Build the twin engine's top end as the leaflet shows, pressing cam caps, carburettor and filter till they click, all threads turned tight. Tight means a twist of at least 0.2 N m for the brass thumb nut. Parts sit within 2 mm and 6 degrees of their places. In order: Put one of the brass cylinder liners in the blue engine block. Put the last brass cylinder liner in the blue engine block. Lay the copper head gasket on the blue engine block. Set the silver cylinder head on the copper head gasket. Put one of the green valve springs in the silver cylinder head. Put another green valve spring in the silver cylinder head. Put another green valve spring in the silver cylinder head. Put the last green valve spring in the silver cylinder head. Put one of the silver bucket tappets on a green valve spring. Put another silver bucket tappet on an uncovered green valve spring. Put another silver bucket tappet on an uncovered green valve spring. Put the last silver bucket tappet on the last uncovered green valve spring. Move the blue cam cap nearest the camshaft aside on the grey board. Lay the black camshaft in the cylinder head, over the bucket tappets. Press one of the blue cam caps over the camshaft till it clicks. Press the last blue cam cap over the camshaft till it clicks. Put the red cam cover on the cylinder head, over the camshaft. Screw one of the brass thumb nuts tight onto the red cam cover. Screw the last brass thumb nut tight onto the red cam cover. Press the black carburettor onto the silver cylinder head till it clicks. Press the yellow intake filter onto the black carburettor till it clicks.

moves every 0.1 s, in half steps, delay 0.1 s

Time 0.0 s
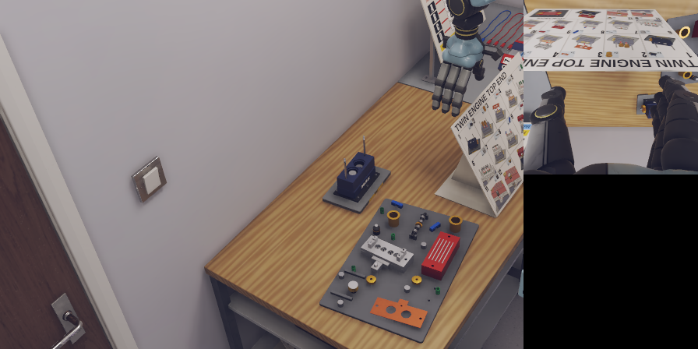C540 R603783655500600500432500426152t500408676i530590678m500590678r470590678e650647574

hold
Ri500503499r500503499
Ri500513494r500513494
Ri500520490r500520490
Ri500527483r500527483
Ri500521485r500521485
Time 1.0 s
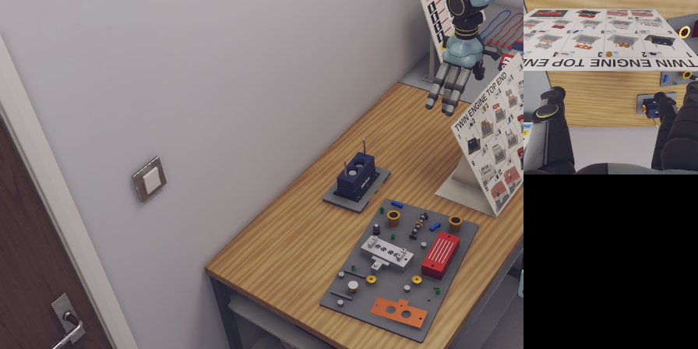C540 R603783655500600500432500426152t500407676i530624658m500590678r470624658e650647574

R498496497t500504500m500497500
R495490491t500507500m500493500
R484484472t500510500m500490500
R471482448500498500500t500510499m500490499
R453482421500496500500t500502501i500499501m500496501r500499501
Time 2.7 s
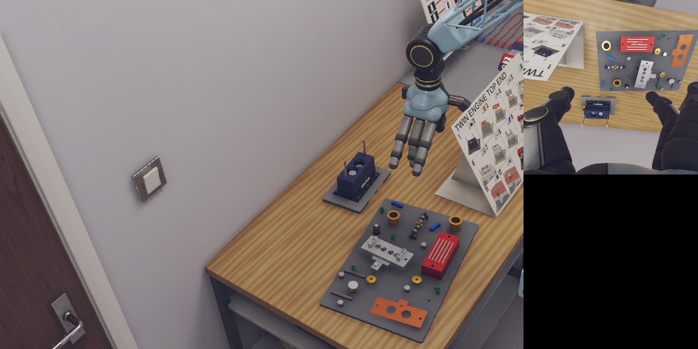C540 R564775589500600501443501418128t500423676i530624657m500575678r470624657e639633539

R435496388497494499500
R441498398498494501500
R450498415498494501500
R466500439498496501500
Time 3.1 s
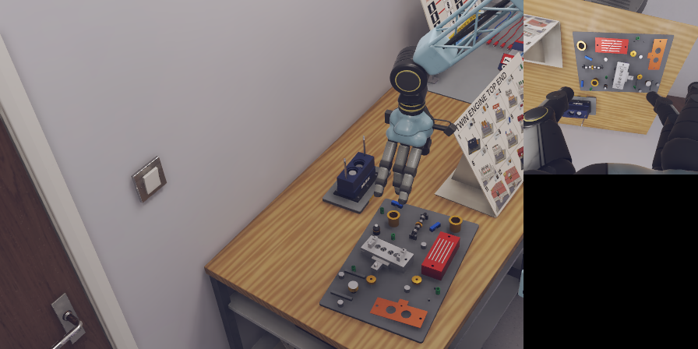C540 R551775567500600501447501415130t500422676i530624657m500575678r470624657e635633534

R476500461
R486500478
R494498490
R498500497
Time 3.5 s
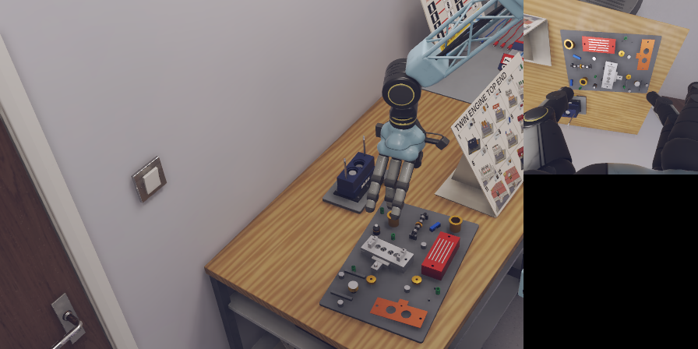C540 R546775557500600500448501415130t500422676i530624657m500575678r470624657e632633533

R499500498
hold
hold
hold
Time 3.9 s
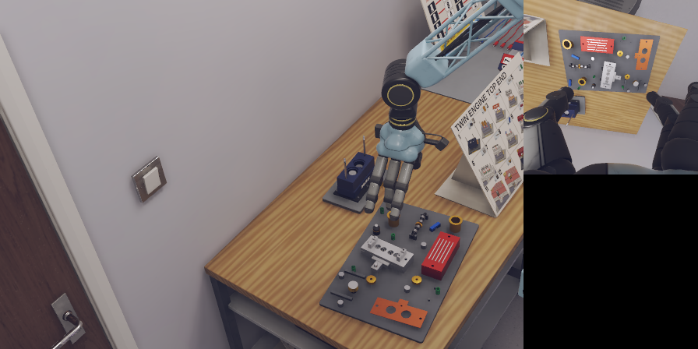C540 R545775556500600500448500415130t500422676i530624657m500575678r470624657e632633533

R501502502t500501500
R500514509500506500500t500505500m500496500
R499528519500514500500t500508500m500493500
R499546531500522500500t500510500m500490500e478516547
R499558539499528503500t500509500m500489500
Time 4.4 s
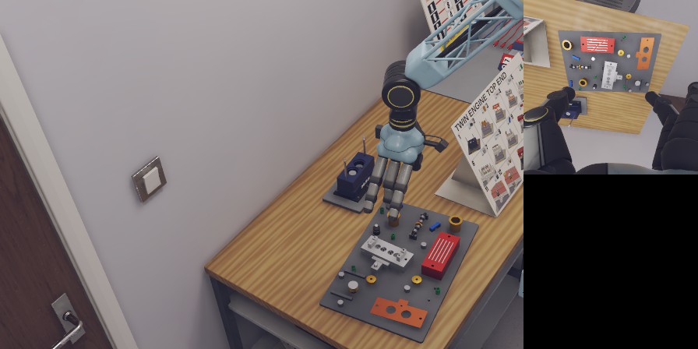C540 R545777558500600500444500417122t500426676i530624657m500572678r470624657e631634535

R501572547499534503500t500507500m500489500
R500580553499538503500t500506500m500489500
R498586554501540502500t500506500m500489500
R499586556501542502500t500507500m500489500
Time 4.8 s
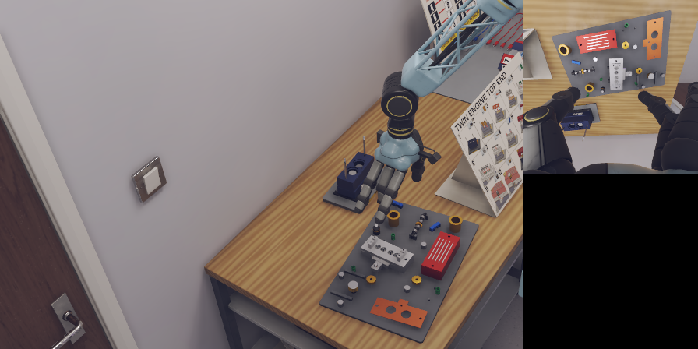C540 R545791567499600499427499431100t500435676i530625657m500558678r470625657e624639548

R499586556501542502500t500508500m500489496
R499586556501540502500t500509500m500489491
R499586556500540504500t500509500
R500584557500540504500t500509500m500496493
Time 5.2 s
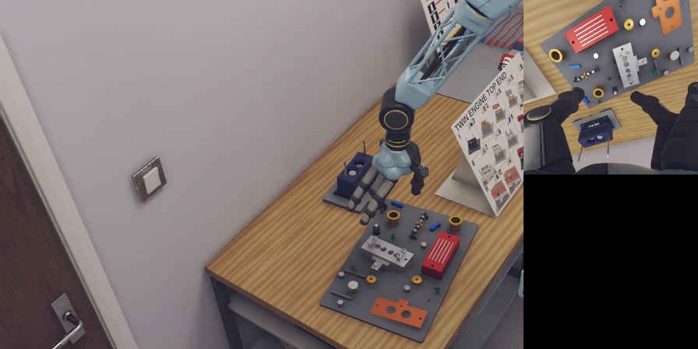C540 R545809578499600499411498455077t500443676i530625657m500543674r470625657e613647559

R500584557501542502500t500509495m500498496
R497584557501540502500t500510490
R497572548501534502500t500507496m500496498
R501556538501524502500t500508502i500495504m500487497r500495504
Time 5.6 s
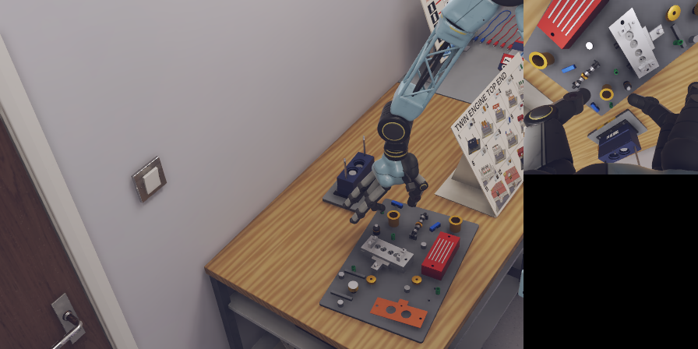C540 R544826590497600499402497482061t500454672i530625657m500539667r470625657e602658569

R499536528501512502500t500501497i500501500m500501500r500501500
R498524517t500503497i500501500m500499500r500501500
R499514510t500506496i500496504m500495498r500496504
R500506504t500498496i500500499m500504501r500500499
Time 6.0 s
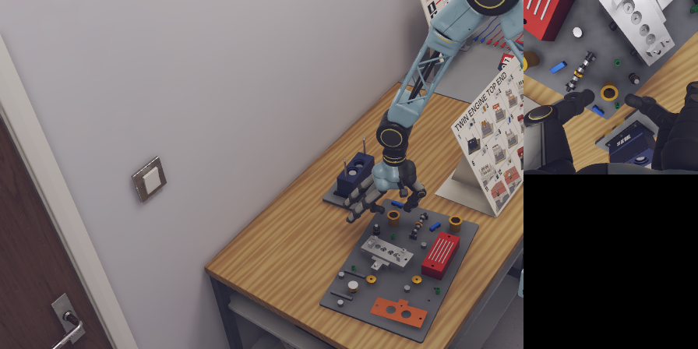C540 R544835596497600499400496493050t500461668i530624657m500534666r470624657e597664574

Rt500497497i500501499r500501499
Ri500504496r500504496
Ri500505496r500505496
hold
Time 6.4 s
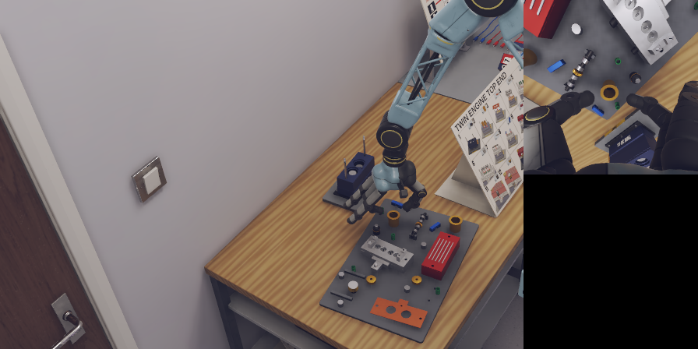C540 R544835596496600499400496493053t500461664i530621660m500537666r470621660e597664575

Ri500503497m500501500r500503497
Ri500501499r500501499
hold
hold
R501510502t500504494m500497495
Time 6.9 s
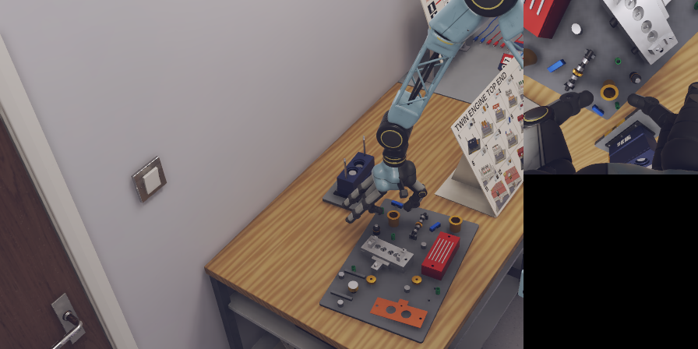C540 R544835596496600499400496493056t500459664i530625657m500539666r470625657e597664575

R499522503t500505494m500495494
R499532503t500504495m500495495
R499532503m500496498
R500528500t500501499m500496499
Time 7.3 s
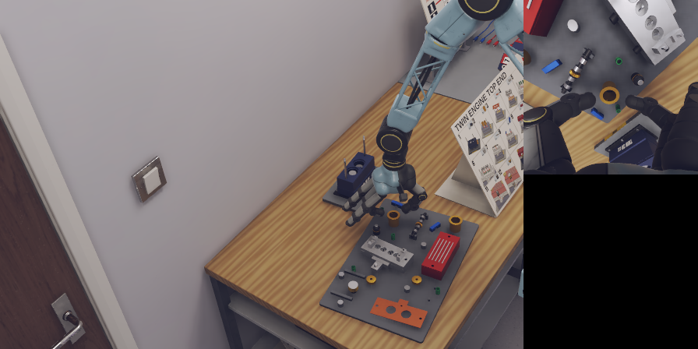C540 R544840597496600499400496493046t500464658i530625657m500533661r470625657e595667576

R500522500t500501500m500495500
R500514500t500502501m500495500
R500508500t500503501m500495500
R500502500501502502500m500495500
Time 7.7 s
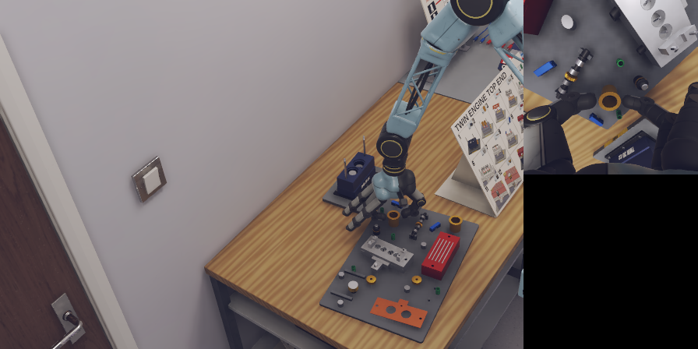C540 R544844597496600499400496493039t500466658i530625657m500528660r470625657e592670578

Rt500505500m500495500
Rt500506500m500499500
Rt500501499m500499499
Rt500501499i500498502m500495498r500498502
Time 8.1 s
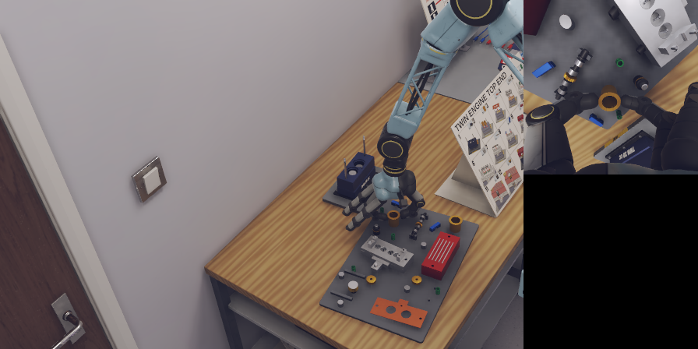C540 R544844597496600500400496494033t500469659i530625657m500526661r470625657e592670577

Rt500502498i500494505m500492496r500494505
Rt500504498i500493506m500491496r500493506
Ri500493506r500493506
Rt500505498i500492506m500492497r500492506
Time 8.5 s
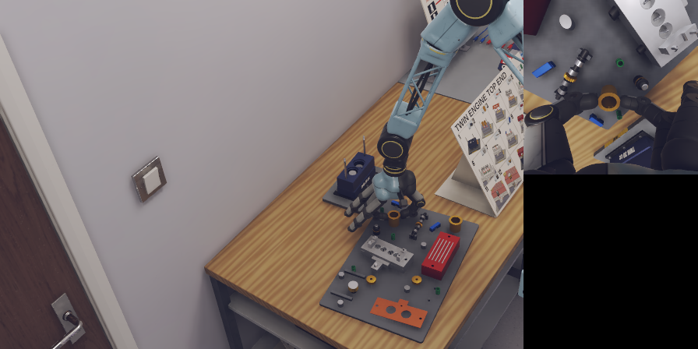C540 R544844597496600500400496494031t500469658i530619662m500523659r470619662e592670577

Ri500492506r500492506
Ri500492506r500492506
R500494500i500492505r500492505
R500486500
